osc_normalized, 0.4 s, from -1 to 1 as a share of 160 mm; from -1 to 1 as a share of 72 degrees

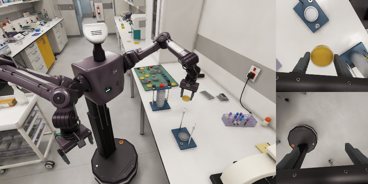R 326 -382 313, 0 0 -100, 0 -100 0, 110. L 527 318 287, 0 0 -100, -99 -11 0, 56. Base. Camera 759 -493 901, -51 62 -59, 78 63 -1

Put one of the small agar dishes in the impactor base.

[-0.008, 0.006, 0.004, 0.000, 0.000, 0.000, -1.00, -0.008, 0.007, 0.002, 0.002, -0.001, 0.000, 0.05, 0.101, -0.144, -0.051]
